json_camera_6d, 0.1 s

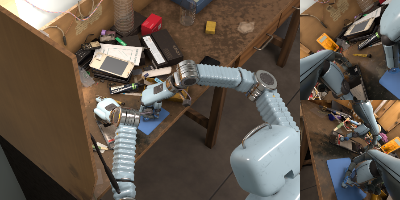R 10 54 1687, 22 60 77, -98 12 18, 0, tips 23 77 127, 24 92 125, 5 62 78, -10 58 73, -21 58 67. L -140 71 1666, 4 65 76, 55 62 -56, 108, tips 13 -20 126, 25 -155 128, 7 -155 127, -9 -63 72, -21 -61 62. Camera 2145, 0 -61 -79
{"right": {"position": [0.010, 0.054, 1.687], "rotation": [-0.016, 0.789, -0.614, -0.975, 0.122, 0.183], "gripper": 0.000, "thumb": [0.023, 0.077, 0.127], "index": [0.024, 0.092, 0.125], "middle": [0.005, 0.062, 0.078], "ring": [-0.010, 0.058, 0.073], "little": [-0.021, 0.058, 0.067]}, "left": {"position": [-0.140, 0.071, 1.666], "rotation": [0.833, -0.439, 0.337, 0.552, 0.617, -0.561], "gripper": 0.108, "thumb": [0.013, -0.020, 0.126], "index": [0.025, -0.155, 0.128], "middle": [0.007, -0.155, 0.127], "ring": [-0.009, -0.063, 0.072], "little": [-0.021, -0.061, 0.062]}}

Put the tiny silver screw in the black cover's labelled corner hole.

{"right": {"position": [0.010, 0.054, 1.687], "rotation": [-0.017, 0.790, -0.613, -0.975, 0.122, 0.184], "gripper": 0.000, "thumb": [0.022, 0.077, 0.128], "index": [0.024, 0.092, 0.125], "middle": [0.005, 0.062, 0.079], "ring": [-0.010, 0.058, 0.073], "little": [-0.019, 0.058, 0.067]}, "left": {"position": [-0.129, 0.082, 1.658], "rotation": [0.834, -0.439, 0.335, 0.550, 0.613, -0.567], "gripper": 0.108, "thumb": [0.012, -0.019, 0.125], "index": [0.025, -0.155, 0.128], "middle": [0.006, -0.155, 0.128], "ring": [-0.010, -0.063, 0.071], "little": [-0.020, -0.061, 0.062]}}
